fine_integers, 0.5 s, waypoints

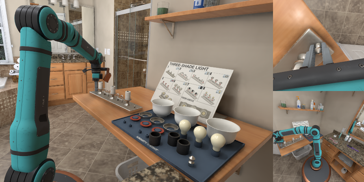R 333 588 836, 0 1 -100, 8 100 1, 18. Base. Camera 299 -630 1156, 26 93 -26, 96 -26 5
33320,58846,83632,1260,31366,96,1765,0,0,0

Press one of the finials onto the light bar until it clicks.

33414,58767,83565,1265,31391,25,0,1,-2,0
